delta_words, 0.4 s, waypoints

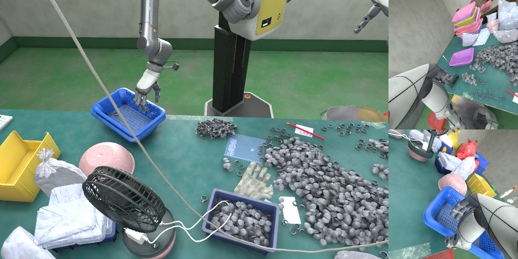R -208 700 809, 0 100 0, -64 0 -76, 51, tips 13 17 134, 25 84 136, 6 85 135, -11 86 131. L 636 438 850, 0 100 0, -65 0 76, 104, tips 9 10 133, 25 -112 135, 6 -113 135, -11 -113 131. Camera 1559, -2 73 68, 100 3 0

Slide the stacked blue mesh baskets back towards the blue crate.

R left 33 down 38 away 30 tipaway 0t500500500i500500499m500500500r500500500 L right 0 tipaway 0
